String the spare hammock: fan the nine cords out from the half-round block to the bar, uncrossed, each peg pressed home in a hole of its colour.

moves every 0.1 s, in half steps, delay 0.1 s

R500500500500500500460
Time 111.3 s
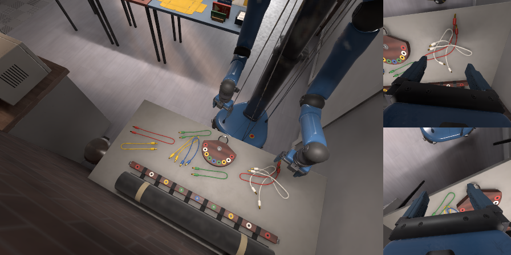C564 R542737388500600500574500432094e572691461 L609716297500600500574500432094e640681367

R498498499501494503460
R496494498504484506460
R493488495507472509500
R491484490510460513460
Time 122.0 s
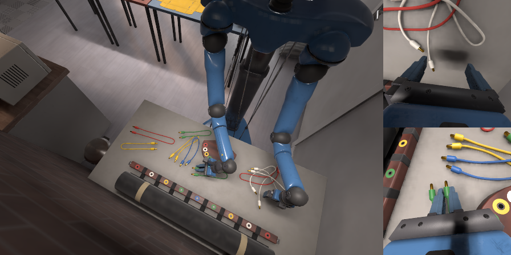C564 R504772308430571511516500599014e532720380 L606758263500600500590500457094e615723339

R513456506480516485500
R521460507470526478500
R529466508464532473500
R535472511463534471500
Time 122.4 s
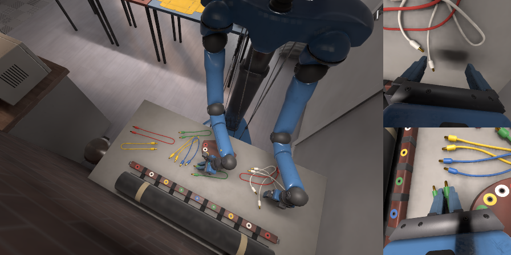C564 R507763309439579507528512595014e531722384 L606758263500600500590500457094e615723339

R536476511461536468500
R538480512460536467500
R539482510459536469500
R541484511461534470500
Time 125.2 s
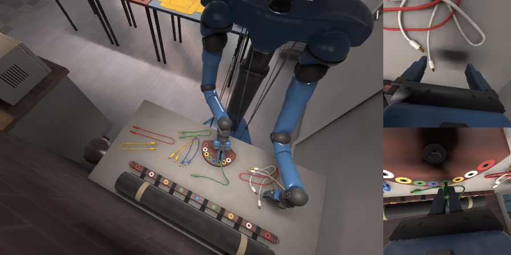C564 R537760316492570429599500489014e523735434 L606758263500600500590500457094e615723339

hold
hold
R500514500503490499500
R500526500503486499500
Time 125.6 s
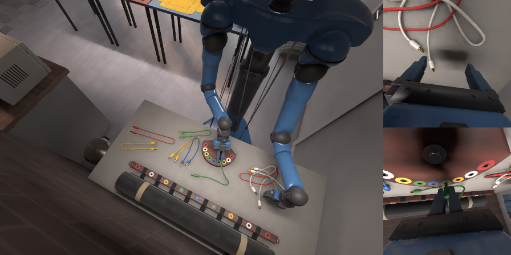C564 R537760316493570429600501490014e523735434 L606758263500600500590500457094e615723339

R499532502504506500500
R501532503504524500500
R501534503507504499500
R499534502510478498500
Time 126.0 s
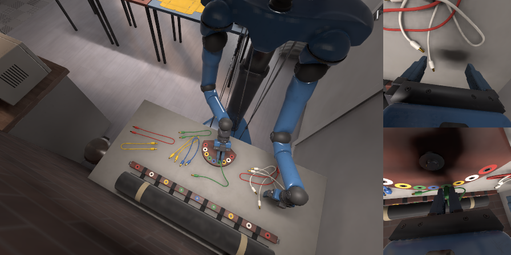C564 R537763316489569428599501485015e523735434 L606758264500600500590500457094e615723339

R499530502510492498500
R498526504507516499500
R501514503506512501500
R501502503504498502500
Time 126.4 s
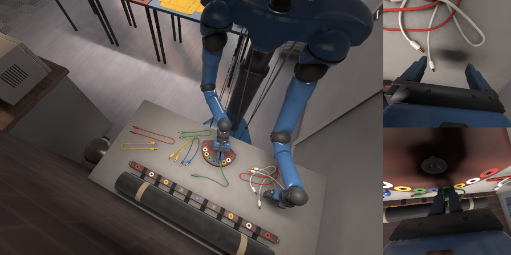C564 R537764316490570429599500487014e523735434 L606758263500600500590500457094e615723339

R501500503
hold
R501500503500498500500
L502498501
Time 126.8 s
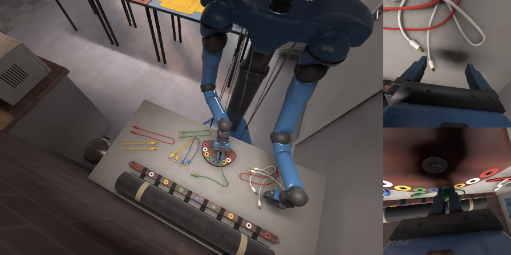C564 R537764316491570429599501489014e523735434 L606758263500600500590500457094e615723339

hold
R501500503503500499510
R501500503503500499507
hold
hold
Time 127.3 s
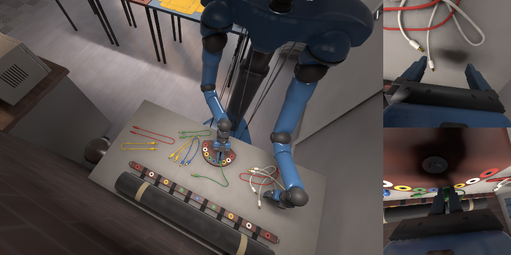C564 R537764316492570429599500489014e523735434 L606758263500600500590500457094e616723339

hold
hold
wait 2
R499496497
R499476491
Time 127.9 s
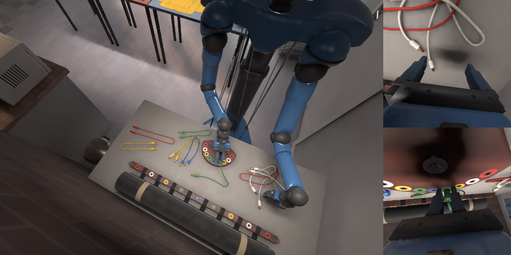C564 R537764316492571430599500489021e523735434 L606758263500600500590500457094e616723339

R499458487
R499462487
R498478490
hold
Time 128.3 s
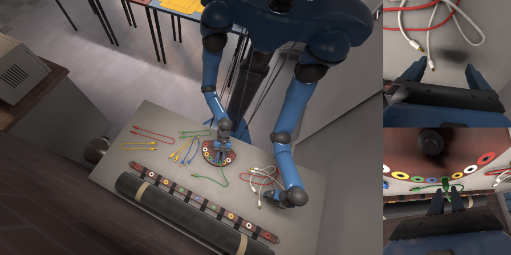C564 R537758314492571430599500489021e524735431 L606758263500600500590500457094e616723339

R500496500
hold
hold
R500500500500500500479
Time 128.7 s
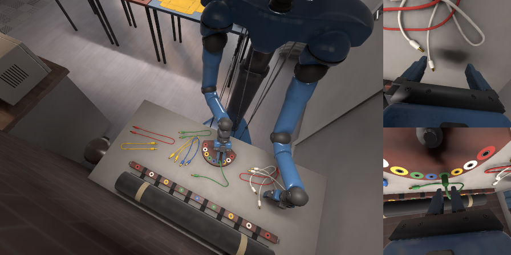C564 R537756314492571430599500489021e524735430 L606758263500600500590500457094e616723339

hold
hold
hold
hold
hold
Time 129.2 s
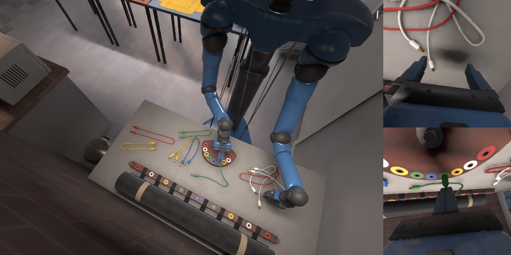C564 R537756314492571430599500489005e524735430 L606758263500600500590500457094e616723339

hold
hold
R500508500
R500518500
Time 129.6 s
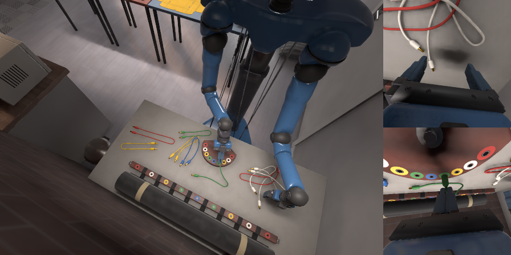C564 R537757313492571430599500489005e524735430 L606758263500600500590500457094e616723339

R499522502
R499526502
R500532500
R500534500
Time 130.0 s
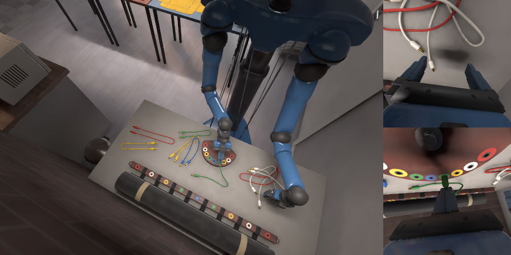C564 R537757314492569428599500489005e524735431 L606757264500600500590500457094e615723339

hold
R497530501
R497522501
R499512502
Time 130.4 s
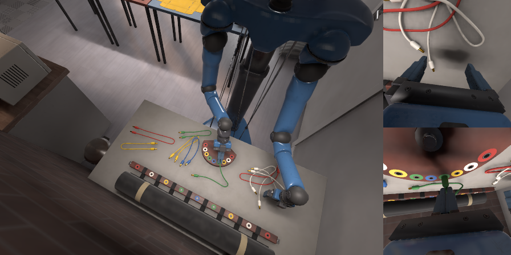C564 R537757314492569428599500489005e524735431 L606758264500600500590500457094e615723339

R500510500
hold
hold
hold
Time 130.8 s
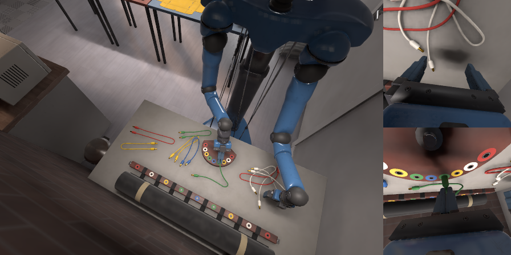C564 R537757314492570429599500489005e524735431 L606758263500600500590500457094e616723339

hold
hold
hold
R500514500
R500524500
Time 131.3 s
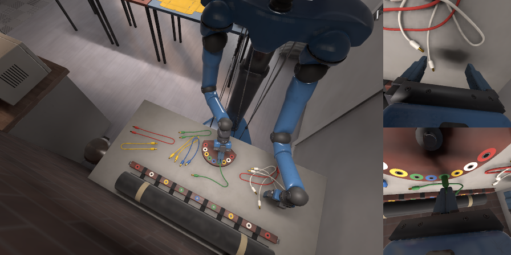C564 R537757314492570429599500489005e524735431 L606758263500600500590500457094e616723339

R500532500
R499536502
R497540501
hold
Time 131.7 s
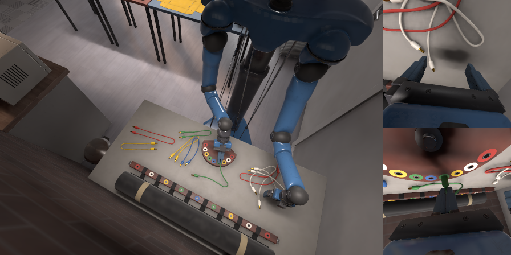C564 R537757314492568427599500489005e524735431 L606757264500600500590500457094e615723339

R499538502
R499526502
R497512501
R498510499
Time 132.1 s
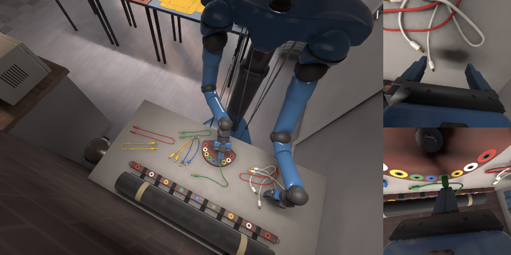C564 R537757314492569428599500489005e524735432 L606758264500600500590500457094e616723339

hold
R500510500
hold
R500510500502500501522 L498502499500500500460
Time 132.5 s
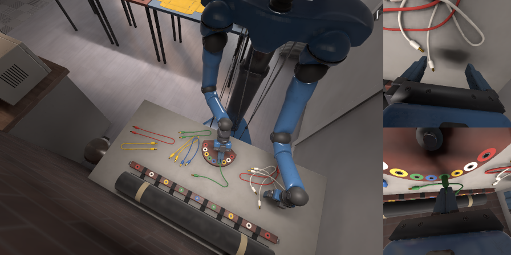C564 R537757314492570429599500489005e524735431 L606758263500600500590500457094e616723339

L499502497500500500460
L501502498500500500460
L500500500500500500460
L500500500500500500460
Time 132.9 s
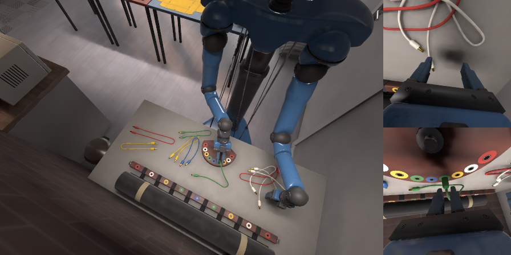C564 R537758314492570430599501489026e524735431 L606758263500600500590500457064e616723339

L500500500500500500470
hold
hold
R499498502 L498498499
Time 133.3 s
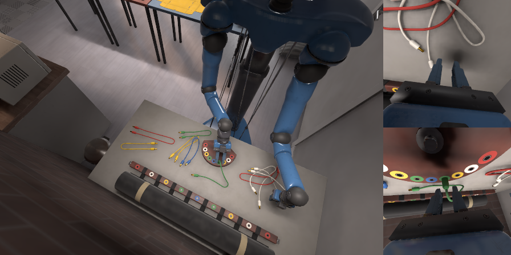C564 R537758314492571430599501489027e524735431 L606758263500600500590500457027e616723339

R501484518 L484486491492506503500
R504468537 L466474483484514506500
R507452560 L434478487481524509500
R504442571500502496500 L402486495480534511500
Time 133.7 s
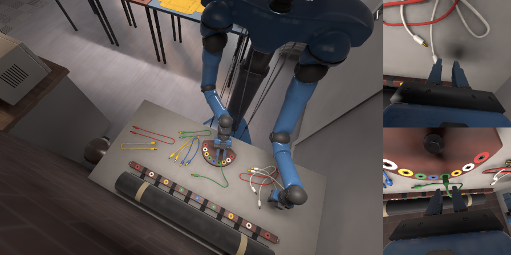C564 R538754319492571430599501489027e523735434 L600754260496600492587499450027e615723339

R493448558502514481500 L383494508483540510500
R476460535503526467500 L375498518484540511500
R464470517505534459500 L373502526488540512500
R458474506506538455500 L375506533491540511500
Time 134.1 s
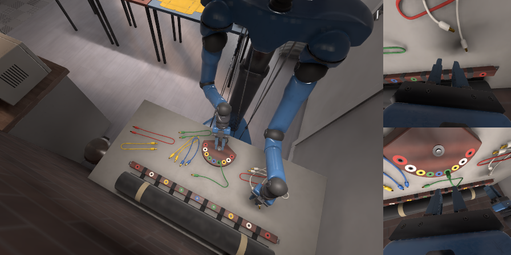C564 R534743330495573431596484476027e521735441 L574753263485597483568498427027e608725343

R452474499506538455500 L377506538492538509500
R449474498506538455500 L379506544493536510500
R444472498505538454500 L379506548495536511500
R441470496505538454500 L382508552496536509500
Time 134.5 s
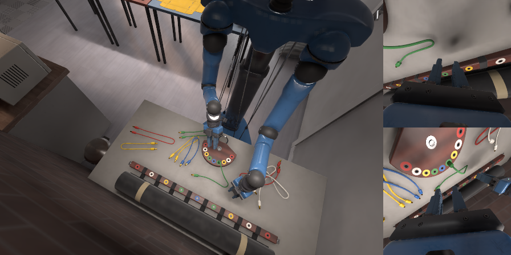C564 R524737330502576435573455449027e524735437 L547755272473595483545497411027e601725347

R440470494506538455500 L383508554496536509500
R439470491506538455500 L384510557498536510500
R439470491506538457500 L386512562500536511500
R438470493504538456500 L394516563501534509500
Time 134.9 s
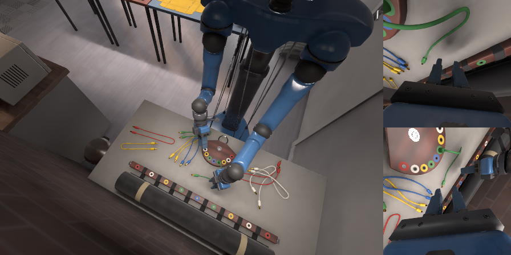C564 R510730329511577437536438430027e523735427 L521757284463592490519497402027e593724349

R436470492505538454500 L413520556501528509500
R434470491506536455500 L435520546501522507500
R435470489506536457500 L465522531503514503500
R438468488504538456500 L488518517503506499500
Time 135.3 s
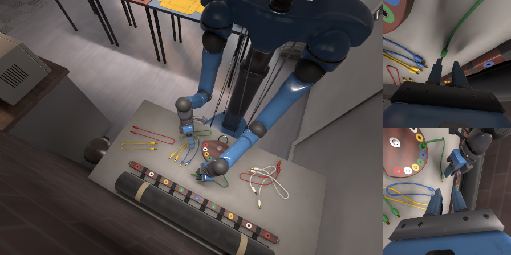C564 R496724327519574436492436424027e517734417 L503761296457590499499498400027e587722350

R439468489505538454500 L499512506
R439470491506538455500 L503506503
R439472489506538455500
R441472490505538454500
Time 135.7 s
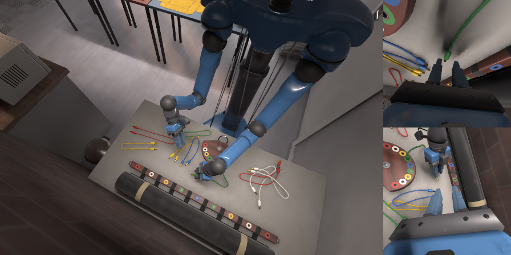C564 R482717325525569432450449430027e507731410 L503764298458591500498499400027e586722351

R443472491505538454500
R447474490506538457500
R452476490506538457500
R456478492504538456500
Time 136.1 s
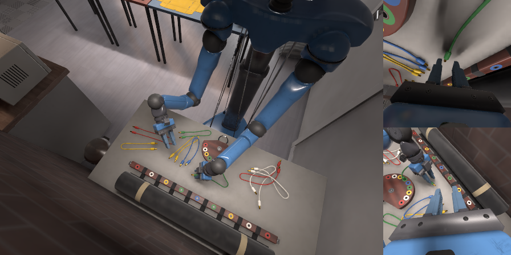C564 R470711322527563427418475448027e498728406 L503764297458591500498499400027e586722351

R466482494503532462500
R476488496503524473500
R488494497502512486500
R498498499
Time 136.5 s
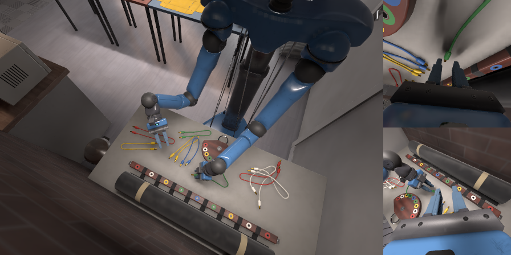C564 R463708321527558423406499467027e494726405 L503764298458591500498499400027e586722351

hold
hold
hold
L500510500502510501500
L499520502503518499500
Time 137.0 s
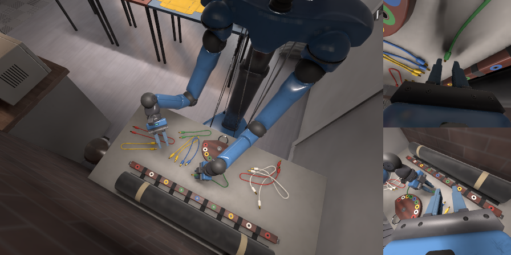C564 R463708321527557423406500467027e494726405 L503764298458591501497500400027e586722351

L500520500501516498500
L500520500500510500500
L500524500500506500500
L499524502
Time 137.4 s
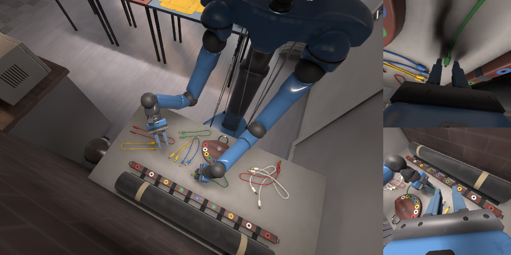C564 R463708321527557423406499467027e494726405 L503769298458591506486501401027e585720349

L501518503
L502512501
hold
hold
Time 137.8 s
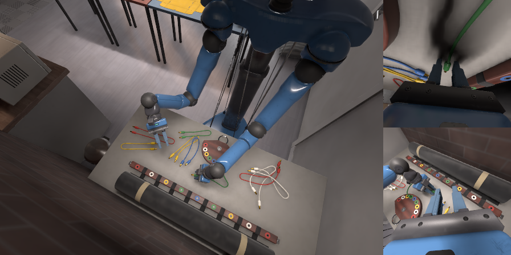C564 R463708321527557423406499467027e494726405 L503773298459591507486500401027e585720349

L500500500
hold
L500500500500500500473
hold
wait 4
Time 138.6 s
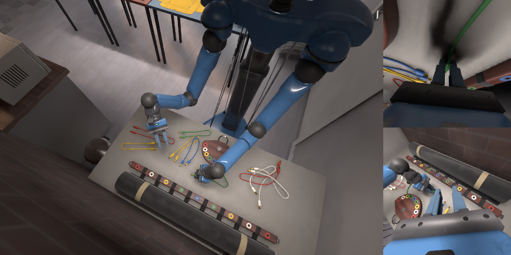C564 R463708321527557423406499467027e494726405 L503773297459591506486500401014e585720349

hold
hold
L503480499504494502500
L503462497508486501500
L504458491516472503500
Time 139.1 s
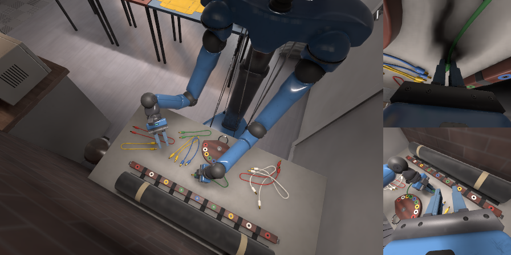C564 R463708321527557423406499467027e494726405 L503770297458590507489502401014e585720349

L506464487524460506500
L510468482530452506500
L511472479534450506500
L513476475535450504500
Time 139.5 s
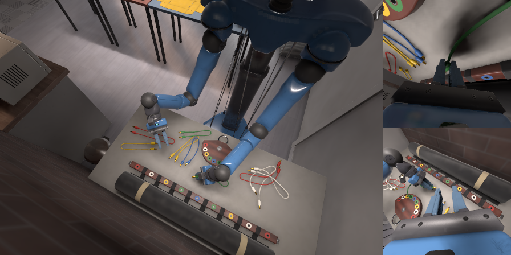C564 R463708321527557423406499467027e494726405 L505762294452587510520522404014e587720347

L516480474535450504500
L516482474537450505500
L514484471537448505500
L515486470537450505500
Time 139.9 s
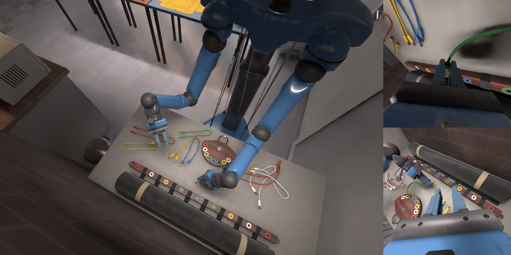C564 R463708321527557423406499467027e494726405 L508758288444582513552547428014e589719343

L518486469539452506500
L519486467539452506500
L519488467540452504500
L518488469540452504500
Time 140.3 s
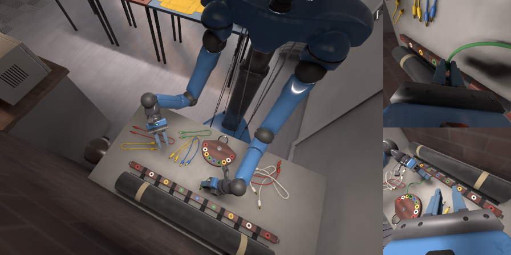C564 R463708321527557423406499467027e494726405 L512755281436576514569565468014e592719340

L519488467541452507500
L519490467543454507500
L517490466543456507500
L517490466543456506500
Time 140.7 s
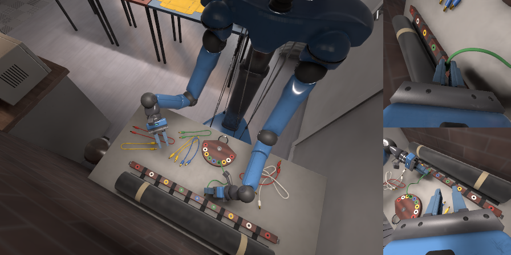C564 R463708321527557423406499467027e494726405 L516753274428568513569570516014e596718337

L518492469543456506500
L518492469544456508500
L518494469544458508500
L516494468544458508500
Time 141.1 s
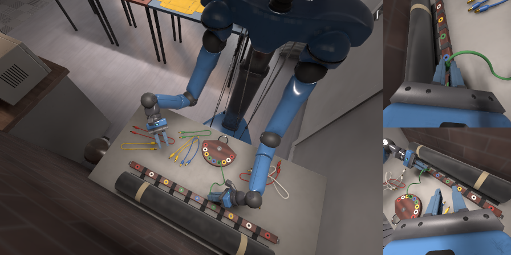C564 R463708321527557423406499467027e494726405 L520751266421560509553560560014e599717334

L515496470546458509500
L514500471547460512500
L516502472547462512500
L513504475547462512500
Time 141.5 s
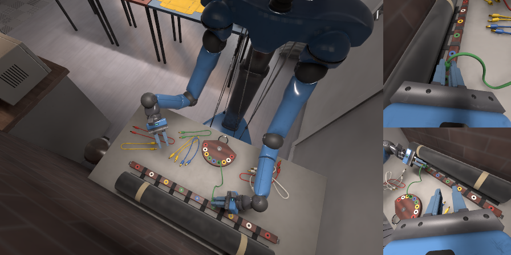C564 R463708321527557423406499467027e494726405 L523751259414551504525535590014e601717332

L512508477545462513500
L510514482538468512500
L507518488531476509500
L503520493517486505500
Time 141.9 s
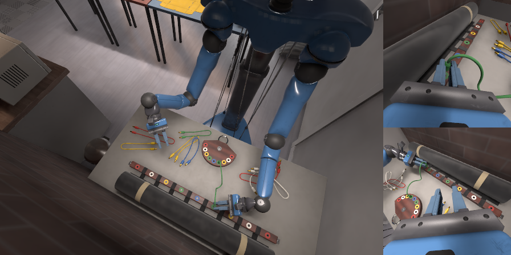C564 R463708321527557423406499467027e494726405 L525753255410543496498506600014e604717332

L502520496507494503500
L500514500
L500506500
L500502500
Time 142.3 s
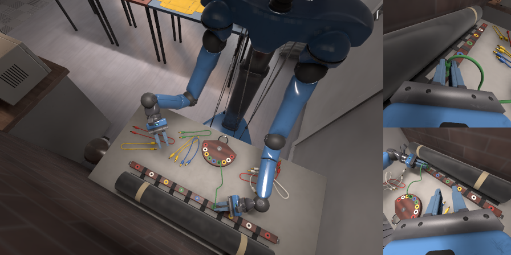C564 R463708321527557423406499467027e494726405 L526757254409542495494499600014e604717332

hold
hold
L502502501
L501506503498498499500
L501510503
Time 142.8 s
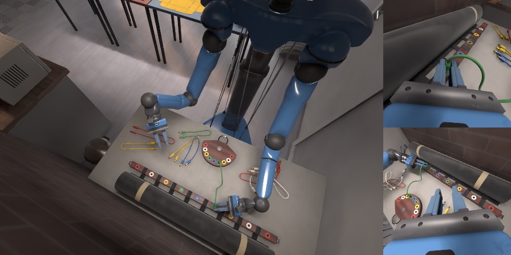C564 R463708321527557423406499467027e494726405 L526758254409542494494500600014e604717332

L501510503
L500508500
L502508501
L502506501
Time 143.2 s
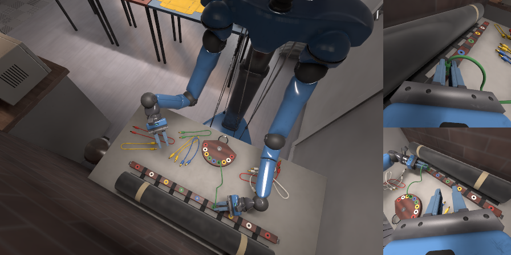C564 R463708321527557423406499467027e494726405 L526760254409542493493500600014e604717332

hold
hold
L502514501501490498500
L501524503501486498500
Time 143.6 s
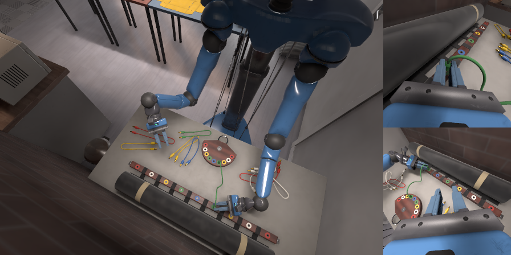C564 R463708321527557423406499467027e494726405 L526760254409541493492500600014e604717332

L501530503502502496500
L501534503502524494500
L502534501503516493500
L502534501503486493500
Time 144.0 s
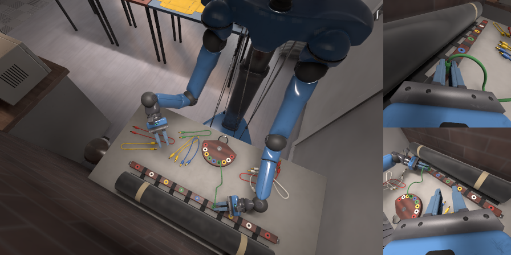C564 R463707322527557422406499467027e494726405 L526762254409541497497501600014e603715329

L501532503501480492500
L501524503501504494500
L501518503502516496500
L501508503502506496500
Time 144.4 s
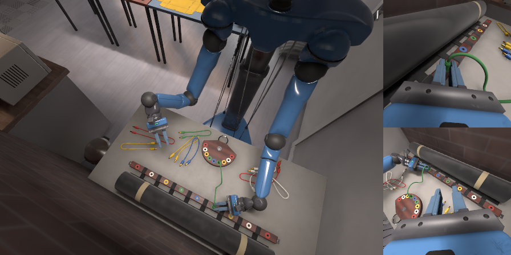C564 R463707322527557422406499467027e494726405 L526764254409541494494500600014e603716331

L501502503501496498500
hold
hold
L501500503501500498510
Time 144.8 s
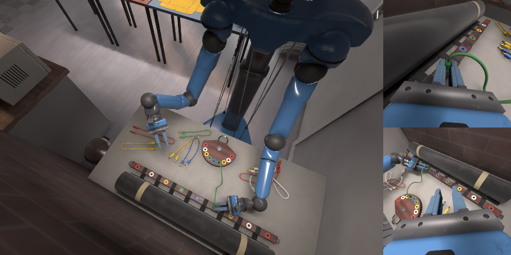C564 R463708321527557423406499467027e494726405 L526764254409542493493500600014e604717331

L501500503501500498507
hold
hold
hold
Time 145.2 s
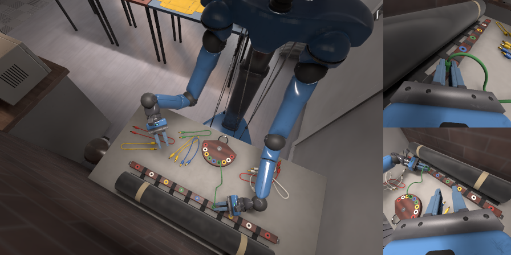C564 R463708321527557423406499467027e494726405 L526764254410542493493500600018e604717331

hold
hold
hold
L500496500
L496476500
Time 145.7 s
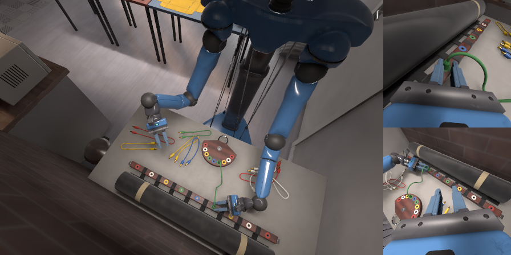C564 R463708321527557423406499467027e494726405 L526764255410542494493500600021e604717331

L491458501
L493464501
L496478500
L496490498
